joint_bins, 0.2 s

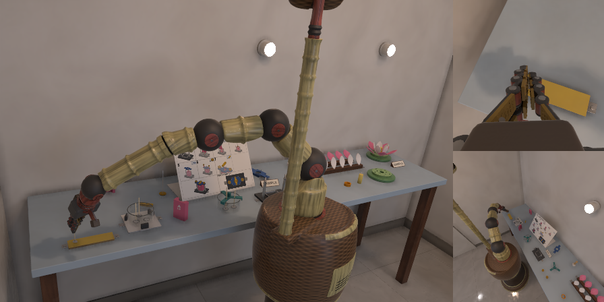R joints -59 46 41 34 -42 45 82, 591 669 87, 57 4 -82, 6 -100 -1, 1. Torso joints 243. Base. Camera -644 1179 938, 64 -67 -38, -70 -71 7

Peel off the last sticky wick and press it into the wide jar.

129 109 138 139 126 129 134 0 128 128 128 128
